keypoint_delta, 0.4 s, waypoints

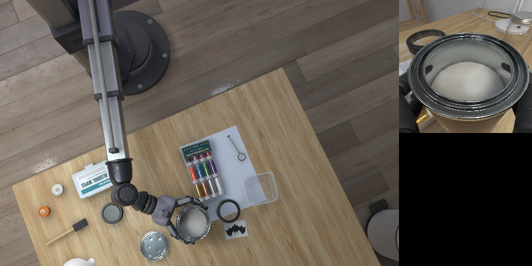R -27 1308 -91, 86 37 -35, -37 -1 -93, 94, tips 18 -52 147, 18 58 148, -18 60 147, -18 -55 147. Camera 2164, -1 99 15, 100 1 0

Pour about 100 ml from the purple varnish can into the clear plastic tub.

R499450500497496485508497513t500526499i500459499m500453497r500546493
